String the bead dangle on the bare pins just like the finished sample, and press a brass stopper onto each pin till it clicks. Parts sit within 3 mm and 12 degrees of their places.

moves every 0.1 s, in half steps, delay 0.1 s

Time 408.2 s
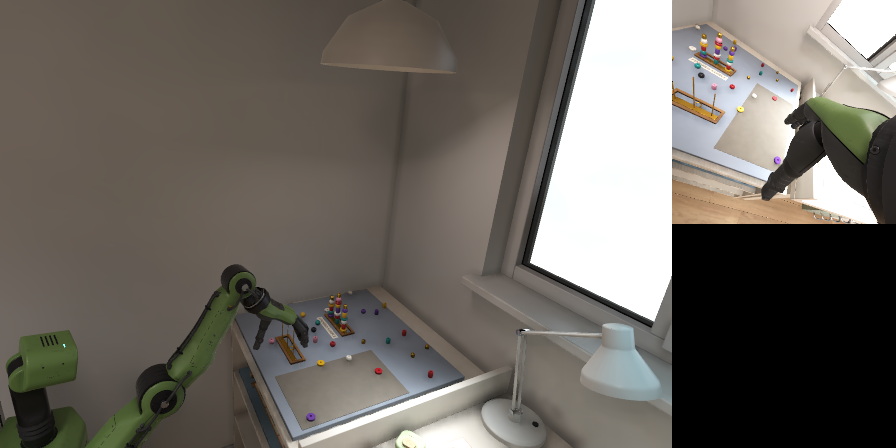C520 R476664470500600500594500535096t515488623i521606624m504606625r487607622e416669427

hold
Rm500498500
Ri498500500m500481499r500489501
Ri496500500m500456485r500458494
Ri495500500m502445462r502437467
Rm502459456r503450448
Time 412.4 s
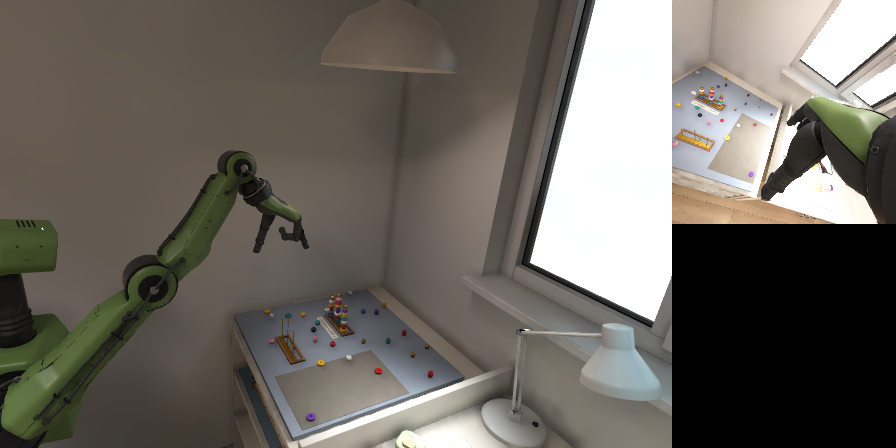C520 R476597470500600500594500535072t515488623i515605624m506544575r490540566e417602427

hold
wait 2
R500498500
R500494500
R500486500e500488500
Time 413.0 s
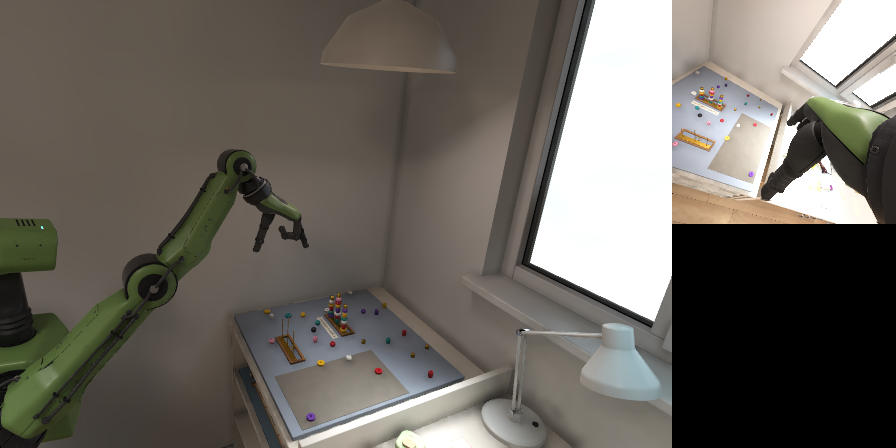C520 R476597470500600500594500535072t515488623i515605624m506544575r490540566e416601427

R500476500e501478501
R500468500e500468500
R500460500e500460500
R500452500e494450497
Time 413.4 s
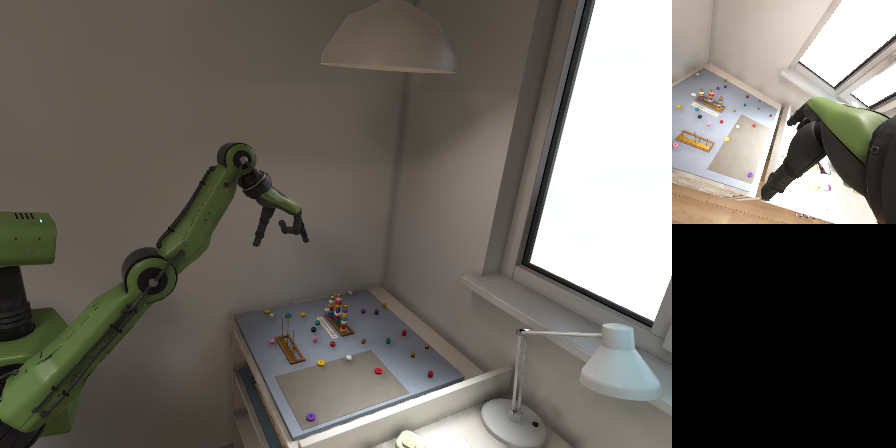C520 R476592470500600500594500535072t515488623i515605624m506544575r490540566e416597427

R500444500e490442496
R500440500e488440495
R501444501e491446498
R501450501e497452500
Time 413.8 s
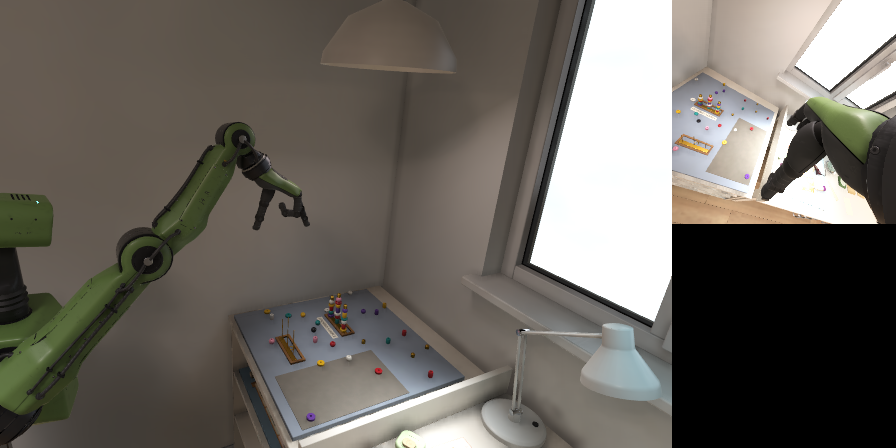C520 R476581470501600500594499534072t515488623i515605624m506544575r490540566e415585426

R501450501e500454500
R501450501e500454500
R500450503e499452499
R500450503e499452499
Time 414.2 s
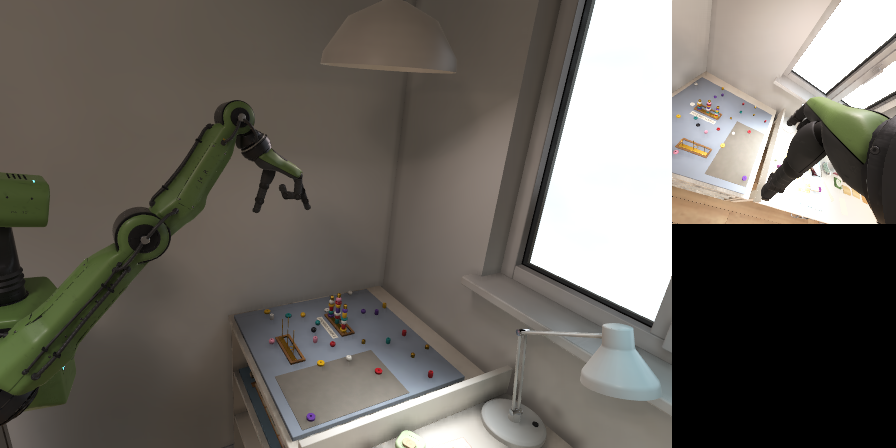C520 R476571470501600500594499534072t515488623i515605624m506544575r490540566e415575426

R501450501e500454500
R501450501e500454500
R501452501e500454500
R501452501e500454500
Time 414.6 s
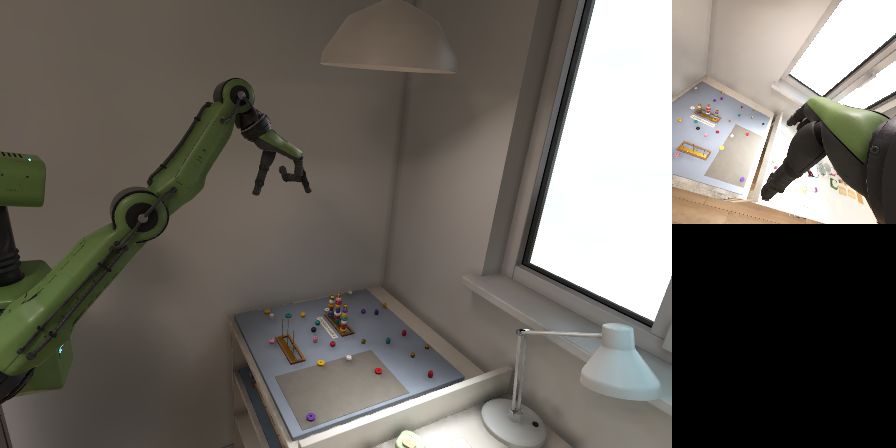C520 R476561470501600500594499534072t515488623i515605624m506544575r490540566e415565426

R501452501e500454500
R501450501e499452499
R501450501e499452499
R501450501e499452499
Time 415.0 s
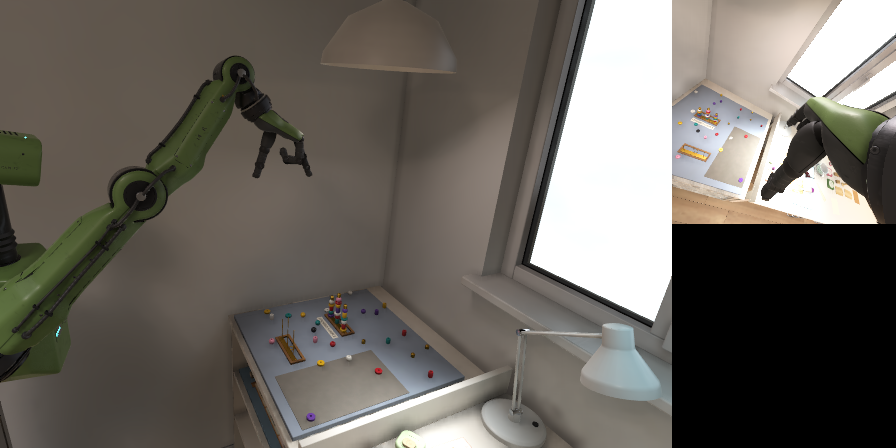C520 R476552470501600500594499534072t515488623i515605624m506544575r490540566e415555426

R501452501e500454500
R501450501e500454500
R501448501e499452499
R500450500e499452499
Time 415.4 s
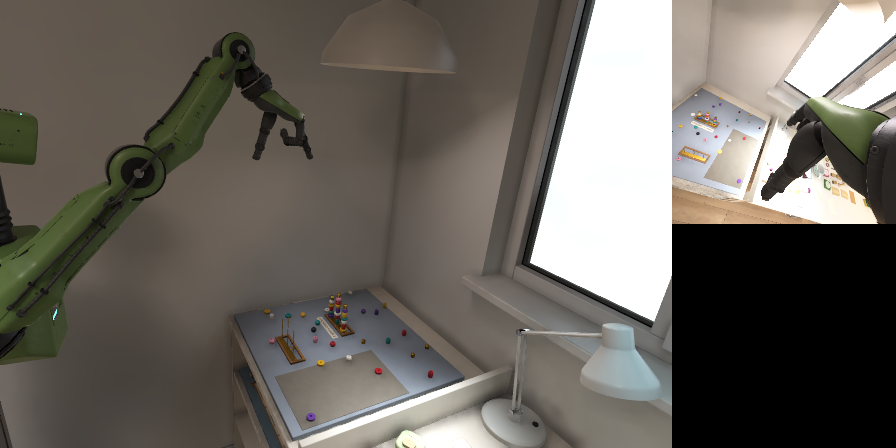C520 R476542470501600500594499534072t515488623i515605624m506544575r490540566e415546426

R500454500e501456501
R501460501e507462504
R501468501e510472504
R501480501e506482503
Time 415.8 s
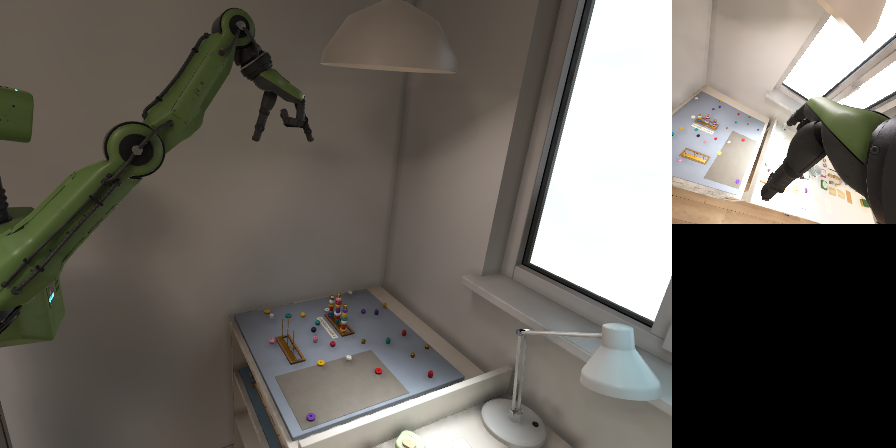C520 R476532470501600500594499534072t515488623i515605624m506544575r490540566e416536426

R500488500e501490501
hold
hold
hold
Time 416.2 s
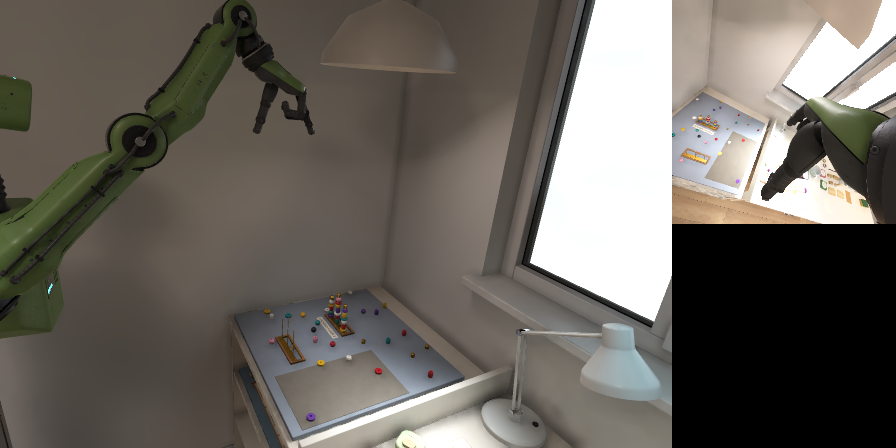C520 R476529470500600500594500535072t515488623i515605624m506544575r490540566e417533427

R500500500
hold
B500500504
B500500515
B500500532
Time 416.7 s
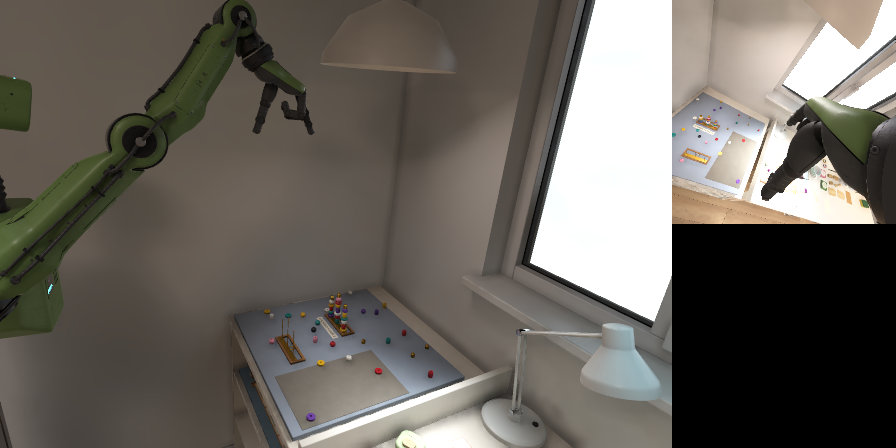C520 R476529471500600500594500535072t515488623i515605624m506544575r490540566e417534427

R499500504 B500500548
R497500509 B500500560
R496500507 B500500568
B500500572
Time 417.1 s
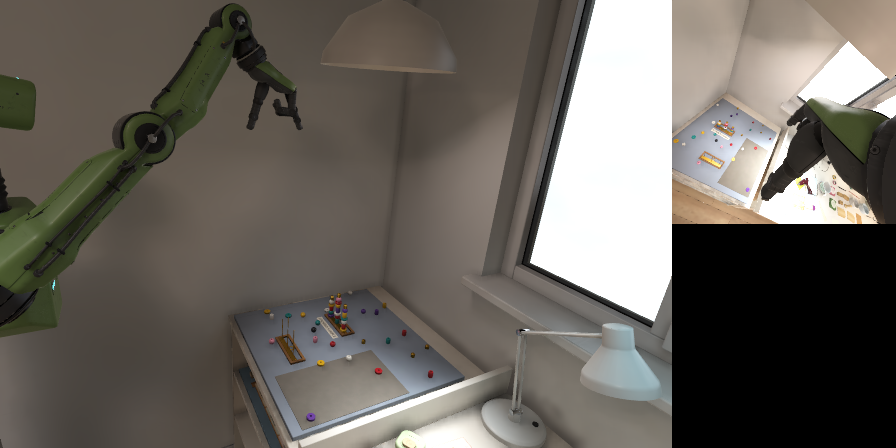C520 R467529491500600500588500548072t515488623i515605624m506544575r490540566e415534437

B500500571
B500500566
B500500556
B500500544
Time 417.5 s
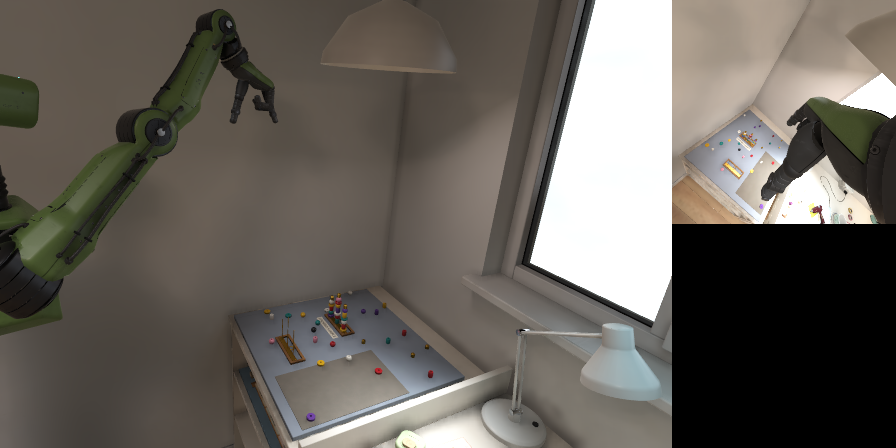C520 R450529516500600500576500565072t515488623i515606624m506544575r490540566e410534453

B500500527
R503500496 B501500511
R505498496 B507500501
R505500496 B519500498
